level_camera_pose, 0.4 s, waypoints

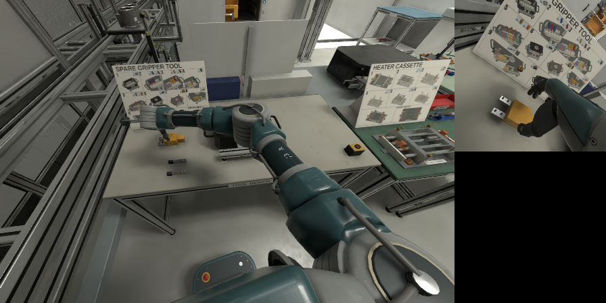R -275 504 508, -2 99 11, -11 -11 99, 67, tips 15 6 124, 24 88 125, 6 88 125, -10 40 65, -21 39 59. Base. Head -17 52. Camera 1422, 0 79 61, 100 0 0
R431626377498599511489489599067t500500500i500500500m500500500r500500500l500500500 B500500500 E500500

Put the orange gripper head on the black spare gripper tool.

R432630377498599511488489599067t500501500i500498500m500498500l499501500
